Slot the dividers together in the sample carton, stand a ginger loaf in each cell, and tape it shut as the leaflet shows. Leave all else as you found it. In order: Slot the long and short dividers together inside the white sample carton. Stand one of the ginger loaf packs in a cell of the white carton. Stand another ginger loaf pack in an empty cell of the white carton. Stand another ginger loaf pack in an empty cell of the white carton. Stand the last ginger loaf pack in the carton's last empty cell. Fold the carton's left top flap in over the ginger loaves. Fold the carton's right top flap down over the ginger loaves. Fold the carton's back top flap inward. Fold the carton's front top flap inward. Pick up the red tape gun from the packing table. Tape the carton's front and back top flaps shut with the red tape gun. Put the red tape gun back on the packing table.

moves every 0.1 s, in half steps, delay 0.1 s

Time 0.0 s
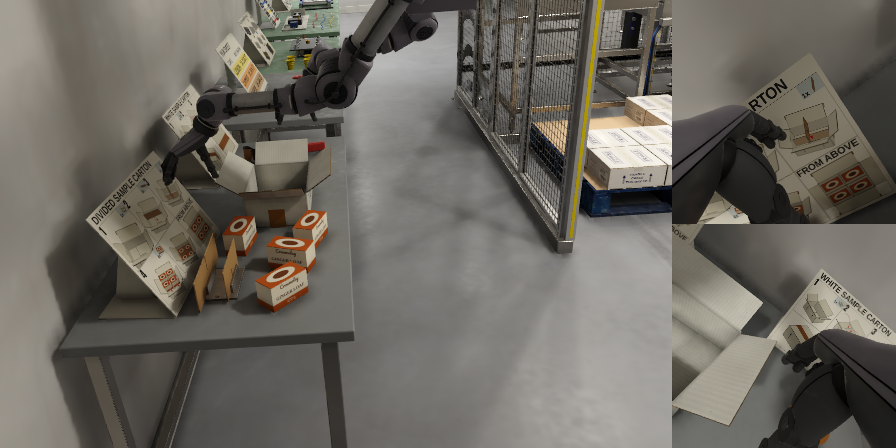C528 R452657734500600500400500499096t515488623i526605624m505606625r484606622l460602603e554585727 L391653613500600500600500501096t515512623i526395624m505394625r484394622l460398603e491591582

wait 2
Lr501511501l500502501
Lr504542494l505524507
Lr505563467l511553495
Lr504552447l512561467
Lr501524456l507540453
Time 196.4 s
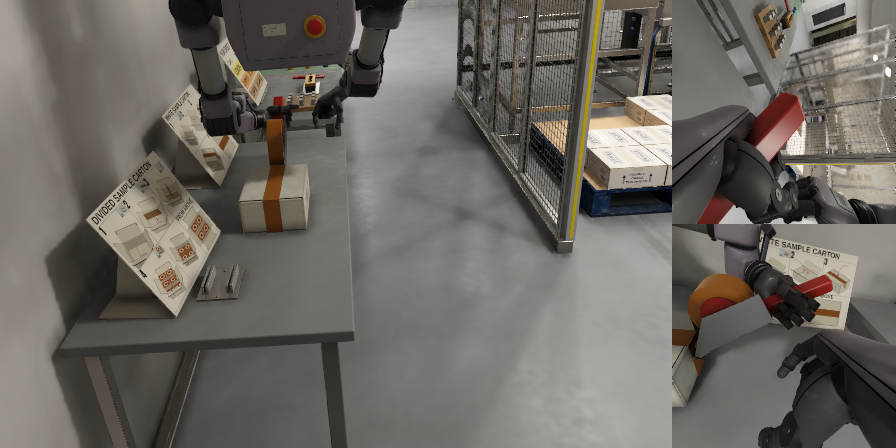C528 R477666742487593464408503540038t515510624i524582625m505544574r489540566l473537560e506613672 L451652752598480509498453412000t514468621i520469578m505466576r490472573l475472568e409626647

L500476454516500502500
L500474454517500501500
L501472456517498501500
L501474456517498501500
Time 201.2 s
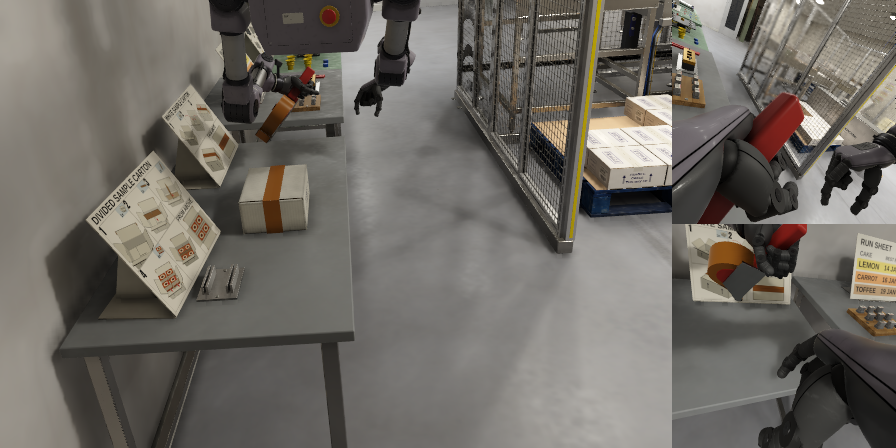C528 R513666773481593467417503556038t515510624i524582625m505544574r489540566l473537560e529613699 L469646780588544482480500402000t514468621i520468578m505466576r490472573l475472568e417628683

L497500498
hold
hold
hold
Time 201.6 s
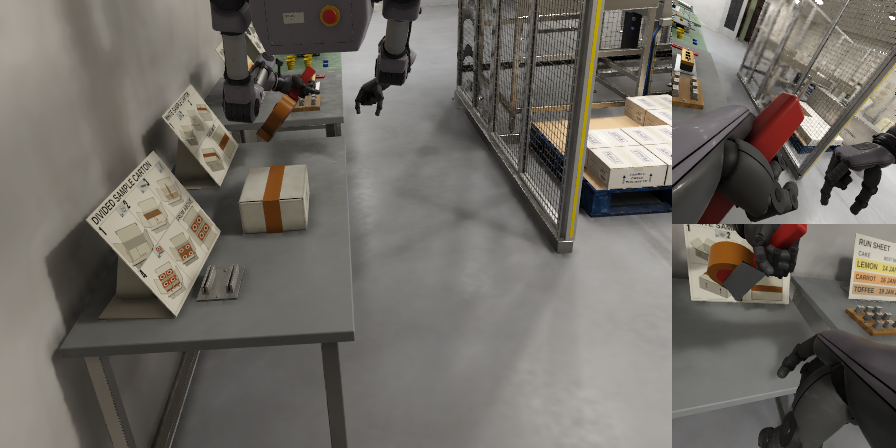C528 R513666774481593467417503556038t515510624i524582625m505544574r489540566l473537560e530613700 L469646781588544482480500402000t514468621i520468578m505466576r490472573l475472568e417628684

hold
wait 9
L487544510506502522500
L477590520511504541500
L473608522515504549500
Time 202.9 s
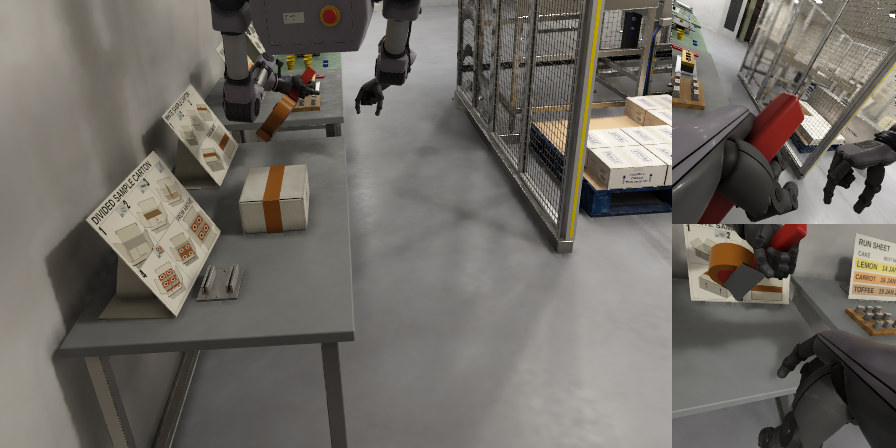C528 R513666774481593467417503556038t515510624i524582625m505544574r489540566l473537560e530613700 L468650782585549483480501402000t514468621i520468578m505466576r490472573l475472568e418628684

L473604522515504549500
L473608522514504551500
L476608522514502551500
L478602519515502547500
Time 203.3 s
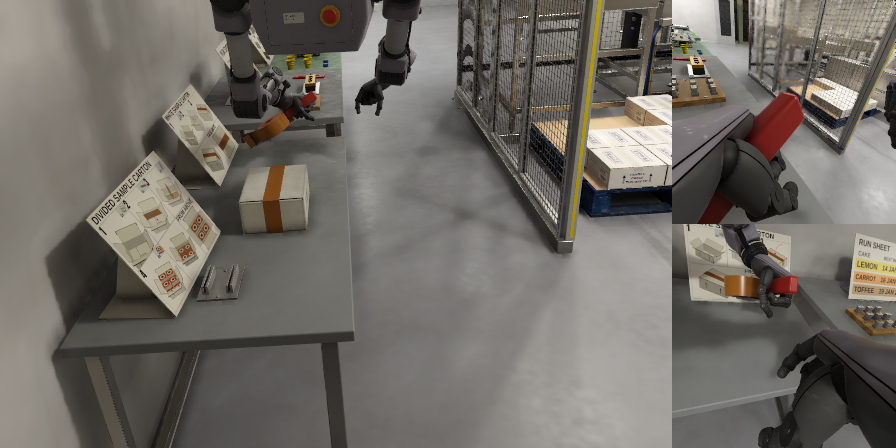C528 R513666774481593467417503556038t515510624i524582625m505544574r489540566l473537560e530613700 L462675787564576488475505403000t514468621i520468578m505466576r490472573l475472568e423627689

L481596515511502538500
L487582510505502526500
L495566506503500515500
L498552503
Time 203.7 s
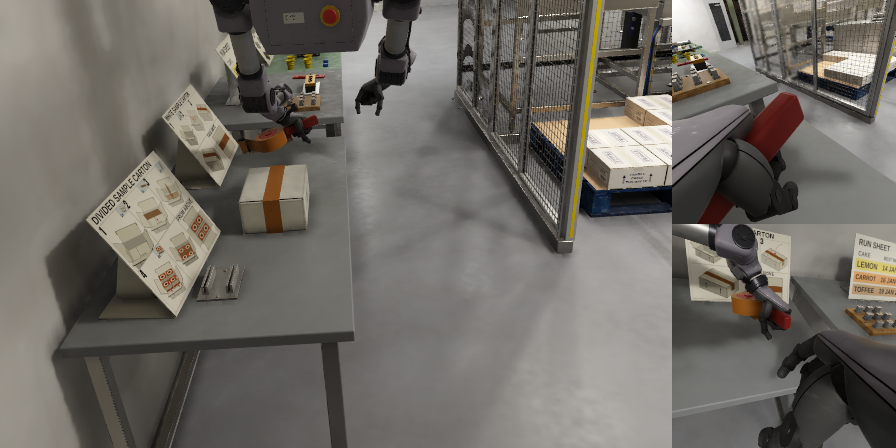C528 R513666774481593467417503556038t515510624i524582625m505544574r489540566l473537560e530613700 L457696790544590493472506404000t514468621i520468578m505466576r490472573l475472568e428625695

L498536499
L497518500
hold
hold
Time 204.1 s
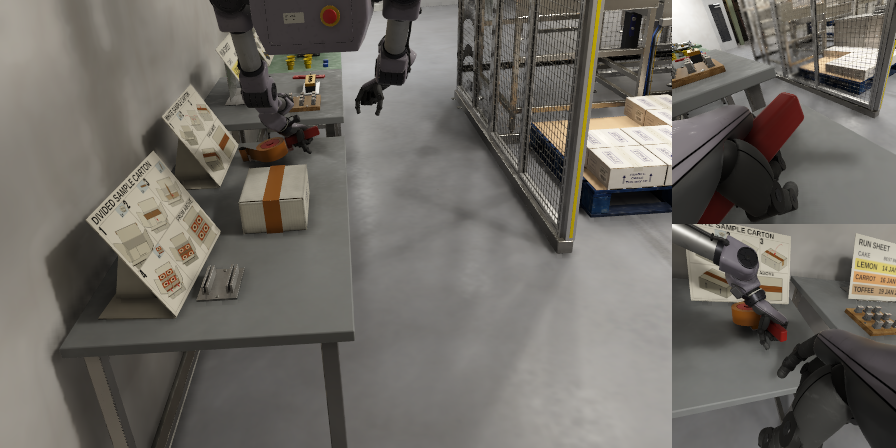C528 R513666774481593467417503556038t515510624i524582625m505544574r489540566l473537560e530613700 L457705790542591495472507404000t514468621i520468578m505466576r490472573l475472568e429623700

hold
Li500500506m500497510r500497510l499497509
Li500499507
Li500497508m500496510r500496510l499496509
Li500497508m500496509r500496509l499496508
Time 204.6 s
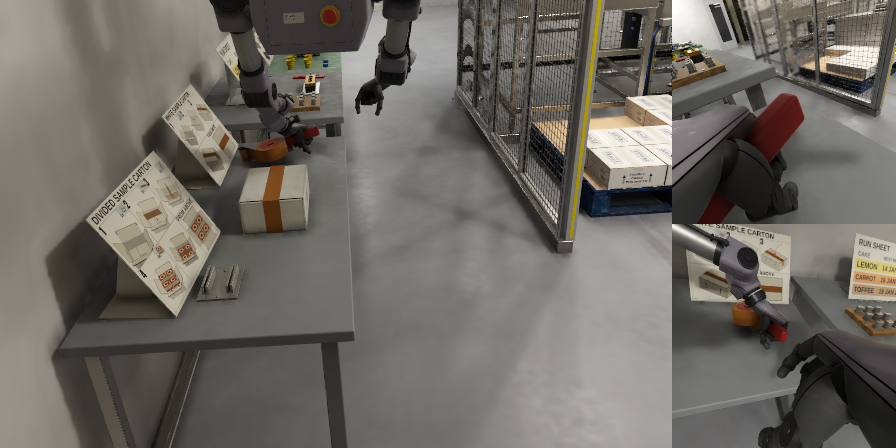C528 R513666774481593467417503556038t515510624i524582625m505544574r489540566l473537560e530613700 L457705790541591495473507404000t514468621i520468583m505465583r490471580l475470574e429623700

Li500499506m500500506r500499506l500499505
Li500502503r500500505
Li500503502m500502503r500501503l500501502
Li500502502m500502503r500501504l500501503
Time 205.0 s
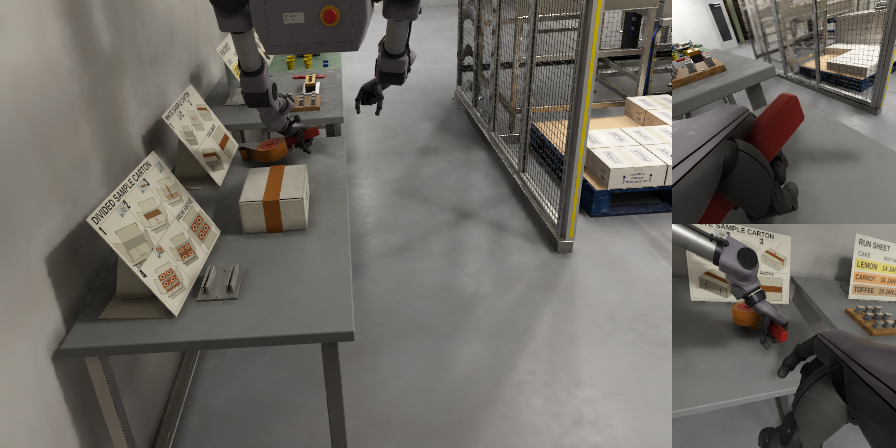C528 R513666774481593467417503556038t515510624i524582625m505544574r489540566l473537560e530613700 L457705790541591495473506404000t514468621i520466591m505463592r490468588l474468582e429623699

Li500501503m500501504r500501504
Li500501503m500501504r500500504l500500503
Li500502503m500500505r500500504l500499504
Lm500500505r500500504
L500500503500500497500t499498500i500501501m500500503
